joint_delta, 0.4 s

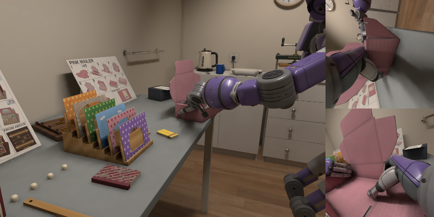R joints 45 18 -8 88 71 -37 -1, 612 -110 823, 28 78 -55, 93 -10 35, 77, tips 26 3 125, 22 95 125, 4 95 125, -13 96 122. L joints 91 39 -75 76 116 -29 -118, 655 77 832, 75 -23 -62, 27 96 -4, 6, tips 14 -36 123, 21 -57 124, 4 -57 124, -12 -57 122. Torso joints 379. Base. Camera 400 1109 1146, 31 -91 -27, -95 -32 0

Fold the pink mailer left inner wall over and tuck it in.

R499504493496504502465514t476487494i502501500m500500500r500500500 L463492524485512511437494t501492498i500502499m500502499r500502500 T499 B500500500
